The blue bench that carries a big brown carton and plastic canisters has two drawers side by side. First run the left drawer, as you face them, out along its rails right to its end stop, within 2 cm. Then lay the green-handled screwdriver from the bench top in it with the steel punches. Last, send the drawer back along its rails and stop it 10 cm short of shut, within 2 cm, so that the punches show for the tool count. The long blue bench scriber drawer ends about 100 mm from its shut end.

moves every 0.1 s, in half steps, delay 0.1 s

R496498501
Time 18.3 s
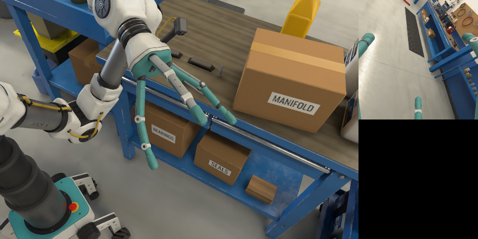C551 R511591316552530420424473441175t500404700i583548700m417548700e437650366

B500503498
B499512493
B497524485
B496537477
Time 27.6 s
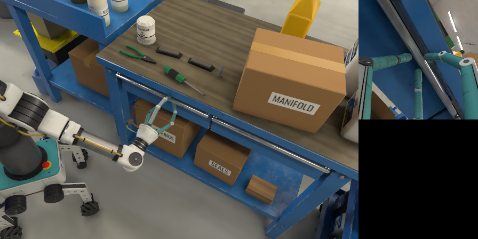C551 R501701435548479585571452448028t500479699i517510699m482510700e395656378

Rt500502500m503499500
Rt500505500m504497500
Rm504497500
Rt500505500m504497500
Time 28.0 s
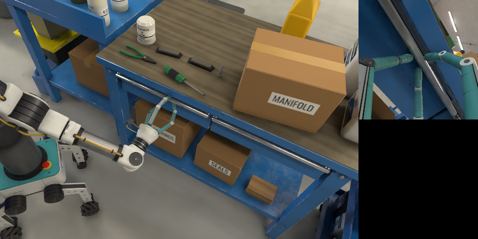C551 R501701435548479585570451448024t500483699i518510699m485508700e395656378

Rt500505500m505498500
Rt500505500m505498500
Rt500505500m505498500
Rt500505500m505497500
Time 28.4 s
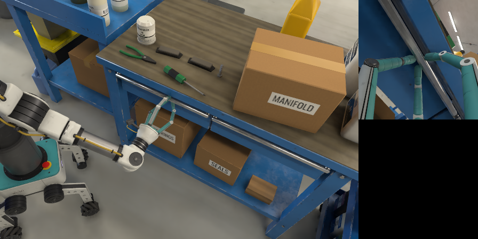C551 R501701435548479585571451448017t500488700i518510699m490506700e395656378

Rt500506500i501501501m506497500
Rt500506499m506497499
Rt500507499m506498499
Rt500514494i483490494m518491491
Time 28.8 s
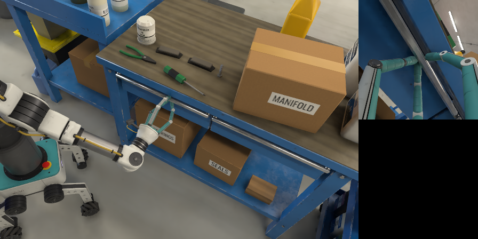C551 R501701435548479585571451449012t500492700i519511699m494502700e395656378

Rt500527487i466480485m534482480
Rt500537480i454473475m545476469
R499490502t500535481
R494490493i455473475
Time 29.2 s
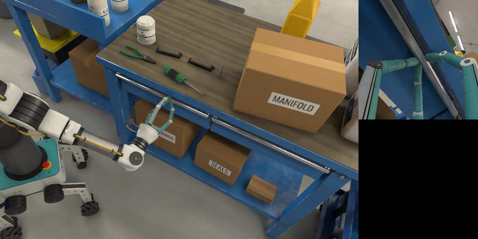C551 R501701435548479585571451449006t500496698i517511699m497501698e395656378

R486490481
R477492463t500531484i458475478m540478474
R464492442t500532483i457474477m541477472
R451492416t500534482i455473475m543476470
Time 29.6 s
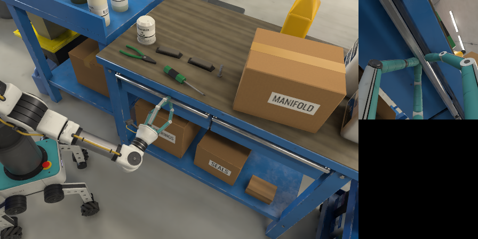C551 R500701434548480586571451449006t500496698i517511699m496501699e393657379

R441492398
R435492390
R431492383
R429492377
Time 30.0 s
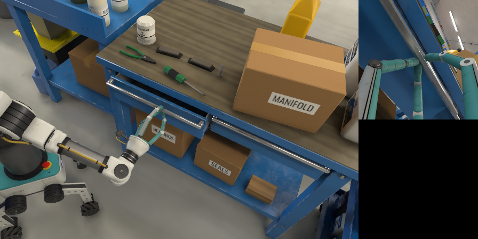C551 R492701419548480586571451449006t500496698i517511699m496501698e384661374

R428492375
R428492375
R426492376
R426492376
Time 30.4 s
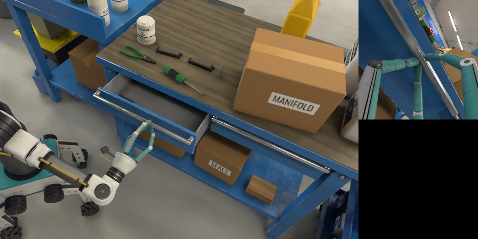C551 R481701401548480585571451449006t500496698i517511699m496501698e375664367

R426492376
R426492376
R429492377
R429492379
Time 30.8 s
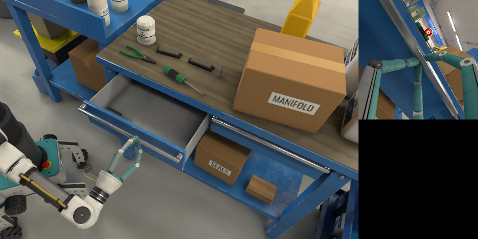C551 R471701383548480585571451449006t500496698i517511699m496501698e368665358

R433492384
R439492399
R448492415
R460492435
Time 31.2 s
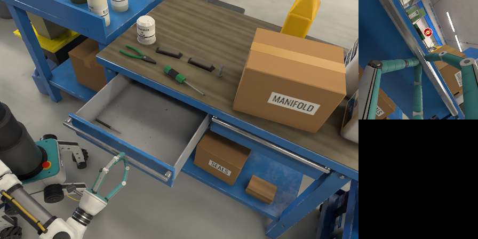C551 R462701366548480585571451449006t500496698i517511699m496501698e363664348

R468492449
R474492460
R477492463
R478492467
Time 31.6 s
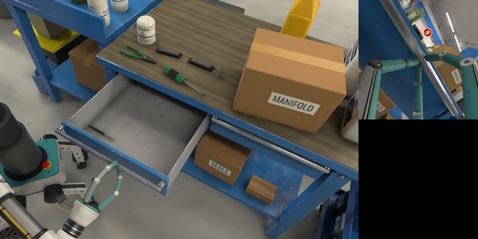C551 R458701358548480585571451449006t500496698i517511699m496501698e362663343

R480492468
R485492477
Re500494479
hold
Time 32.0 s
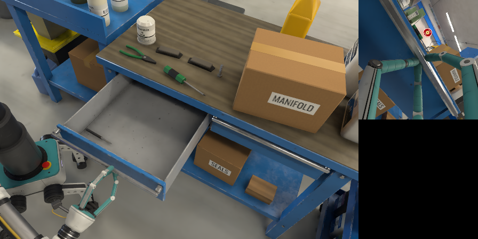C551 R456701355548480585571451449006t500496698i517511699m496501699e361663341

hold
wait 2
R494492495t500533482i456473475m543477471
R496492499t500524488i464478482m532483480
Rt500502498i484490495m507497495
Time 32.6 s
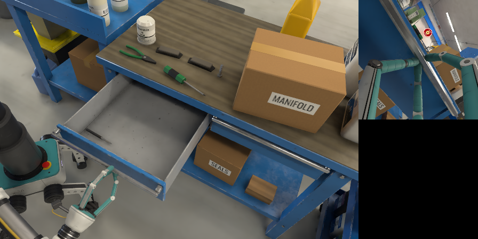C551 R456701355548480585571451449006t500496698i517511699m496501699e361663340

Rt500485501i500499500m487509500
Rt500483502i502500501m485511501
R496494499t500483502m486511502
Rt500493501i502501500
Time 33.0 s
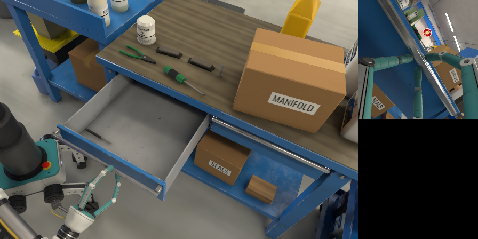C551 R455701354548479585571451449028t500479699i518510699m484509699e361663340

R498496499i503502500m497502501
R490496486t500495500i507504500m494504501
R480492468498500501500t500490500i511507500m490506500e494488466
R472474454491500505500t500487500i512507500m488507500e457486454
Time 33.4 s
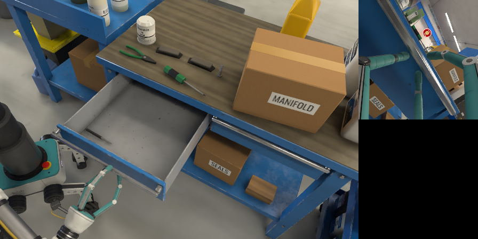C551 R455700353548479585571451449043t500471700i524514700m476514700e360663339

R469450451482500509500e424486453
R477418465472500517500e397488468
R489396491464500521500
R503384516459500524500
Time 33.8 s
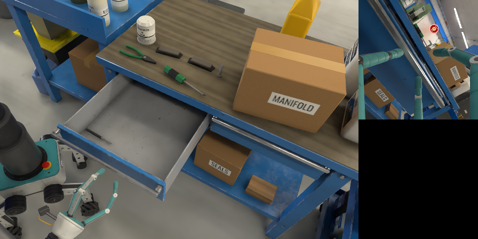C551 R451694346548491587574451454066t500461700i534519700m466520700e351661334

R513384536457502525500
R525390557457504525500
R534400575459506524500
R547414599462508526500
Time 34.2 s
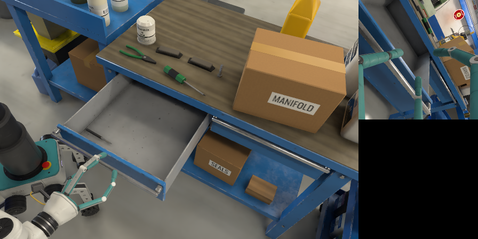C551 R454679351548518586580452465066t500461700i534519700m466520700e336658331

R557428617464510525500e521500492
R563442630465510525500e546508501
R566448635467510522500e571514508
R567454639467512522500e594516514
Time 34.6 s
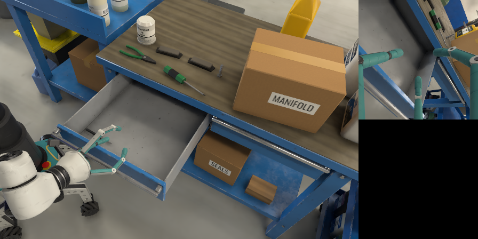C551 R462671368547541578585457471066t500461700i534519700m466520700e337658329

R567456639469512522500e614516521
R569456638467512522500e636512531
R569456636467512522500e654506543
R569456636467512522500
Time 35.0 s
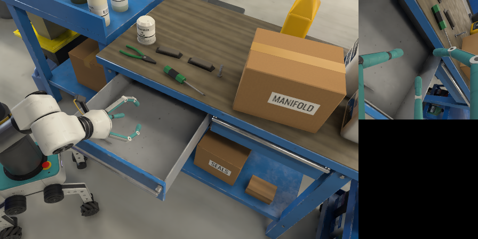C551 R472666389545559567589463473066t500461700i534519700m466520700e353660332

R569458636467512522500
R569460638467512522500
R569460638467512522500
R569462638469512522500
